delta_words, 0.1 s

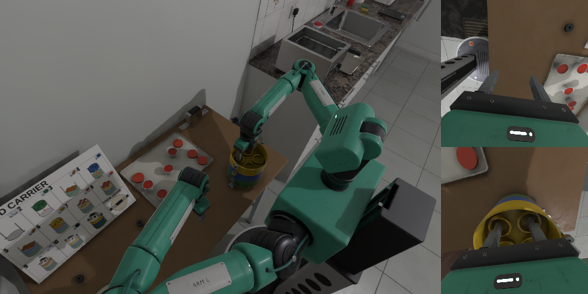R 177 908 695, 0 100 0, 68 0 74, 58. L -27 855 388, 0 100 0, -73 0 69, 71. Base. Camera 1034, 6 78 63, 100 -8 0

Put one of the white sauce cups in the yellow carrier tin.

R up 3 L tipaway 0 B500500500
